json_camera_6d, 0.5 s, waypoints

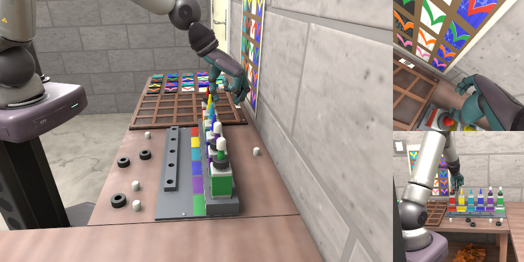R 79 -89 723, -4 88 47, 100 6 -3, 39, tips 16 22 124, 24 76 125, 7 76 125, -10 41 67, -21 39 60. Base. Camera 370, -4 -88 -47
{"arm": {"position": [0.079, -0.089, 0.723], "rotation": [0.053, -0.472, 0.880, 0.998, 0.063, -0.026], "gripper": 0.039, "thumb": [0.016, 0.022, 0.124], "index": [0.024, 0.076, 0.125], "middle": [0.007, 0.076, 0.125], "ring": [-0.010, 0.041, 0.067], "little": [-0.021, 0.039, 0.060]}, "base": [0.000, 0.000, 0.000]}

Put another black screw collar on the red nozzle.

{"arm": {"position": [0.046, -0.093, 0.733], "rotation": [0.052, -0.458, 0.888, 0.999, 0.035, -0.040], "gripper": 0.049, "thumb": [0.015, 0.012, 0.124], "index": [0.023, 0.076, 0.125], "middle": [0.006, 0.076, 0.125], "ring": [-0.010, 0.041, 0.067], "little": [-0.021, 0.039, 0.059]}, "base": [0.000, 0.000, -0.001]}
